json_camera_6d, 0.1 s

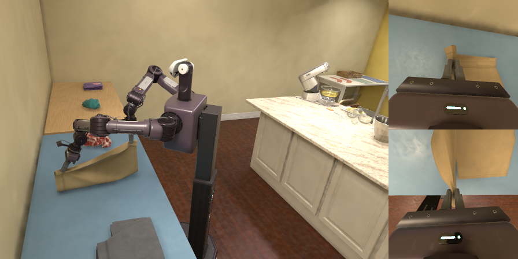R -385 71 1647, -7 90 43, -46 -41 79, 8. L -737 224 1523, -51 85 14, -45 -41 80, 6. Base. Camera 1846, 8 -90 -42
{"right": {"position": [-0.385, 0.071, 1.647], "rotation": [-0.887, 0.135, -0.441, -0.456, -0.411, 0.789], "gripper": 0.008}, "left": {"position": [-0.737, 0.224, 1.523], "rotation": [-0.734, -0.339, -0.588, -0.450, -0.405, 0.795], "gripper": 0.006}, "base": [0.000, 0.000, 0.000]}

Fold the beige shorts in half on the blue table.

{"right": {"position": [-0.378, 0.077, 1.634], "rotation": [-0.890, 0.133, -0.436, -0.450, -0.412, 0.792], "gripper": 0.005}, "left": {"position": [-0.731, 0.230, 1.511], "rotation": [-0.733, -0.340, -0.589, -0.451, -0.405, 0.796], "gripper": 0.007}, "base": [0.009, -0.012, 0.003]}
